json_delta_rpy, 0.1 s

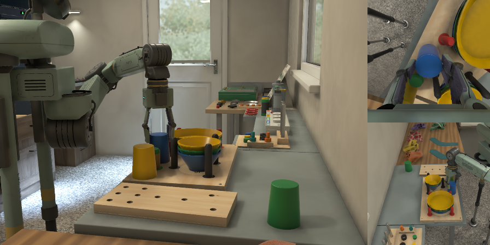R 479 56 100, 0 0 -100, 97 26 0, 58. Base. Camera 501 -1107 351, 5 98 -18, 100 -5 -1

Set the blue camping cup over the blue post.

{"arm": {"position": {"x": 0.1, "y": 0.1, "z": 0.4}, "grip": 0.57}}
